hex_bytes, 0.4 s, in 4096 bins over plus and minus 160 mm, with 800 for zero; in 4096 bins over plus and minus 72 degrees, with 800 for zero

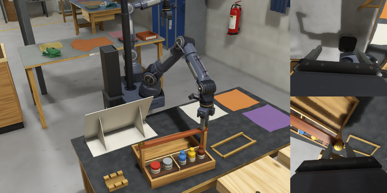R 279 856 1233, -1 100 0, 55 1 83, 42. L 146 577 2229, 0 100 0, 40 0 -92, 110. Base. Camera 1060, -2 48 88, 100 4 0

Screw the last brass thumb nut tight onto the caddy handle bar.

7FC7FA8038087F125D9D5800800800800800800000800800800
